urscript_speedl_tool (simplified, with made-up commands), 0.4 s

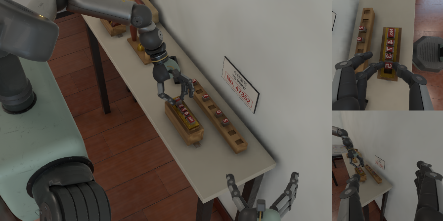R 218 847 477, 21 7 97, 96 -20 -19, 126, tips 0 -75 145, 23 74 147, 0 74 147, -23 74 147. L 27 1056 930, 37 85 -37, -85 15 -50, 17, tips 0 20 146, 23 -42 147, 0 -14 147, -23 -42 147. Base. Camera 1989, -1 77 64, 100 1 0

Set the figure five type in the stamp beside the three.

right: speedl(in_tool([0.000, 0.000, 0.000, 0.00, 0.00, 0.00]), a=5)
right: rq_move(0)
right: set_thumb([0.000, 0.000, 0.000])
right: set_index([0.000, 0.000, 0.000])
right: set_middle([0.000, 0.000, 0.000])
right: set_ring([0.000, 0.000, 0.000])
left: speedl(in_tool([-0.011, 0.003, 0.011, 0.00, 0.00, 0.00]), a=5)
left: rq_move(251)
left: set_thumb([0.000, 0.000, 0.000])
left: set_index([0.000, 0.000, 0.000])
left: set_middle([0.000, 0.000, 0.000])
left: set_ring([0.000, 0.000, 0.000])
set_base([0.000, 0.000, 0.000])
